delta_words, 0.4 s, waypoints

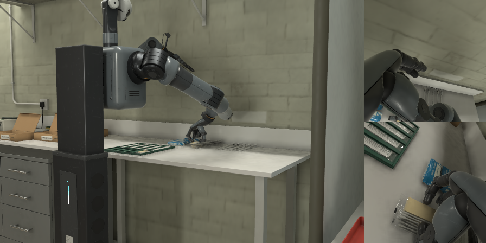R 77 281 2099, -1 100 -3, -75 1 66, 17, tips 17 23 108, 26 69 109, 6 44 66, -13 40 58. L 26 -109 2130, 71 51 -49, -35 -35 -87, 96, tips 17 13 122, 29 -106 123, 6 -107 125, -18 -107 121. Base. Camera 308, 0 8 100, 100 0 0

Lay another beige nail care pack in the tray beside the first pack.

R left 55 up 22 near 32 tipaway 0 close 15t501508498i500492497m500501498r500501499 L right 0
